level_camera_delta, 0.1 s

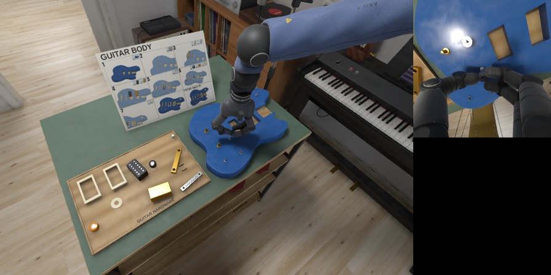R 125 615 478, 0 100 0, 99 0 11, 9, tips 0 -17 158, 15 14 160, -15 14 160. Base. Camera 699, 4 81 59, 100 -5 0

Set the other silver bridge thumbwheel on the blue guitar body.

R500502501500500500491t500503498i500497498m500498499 B500500500
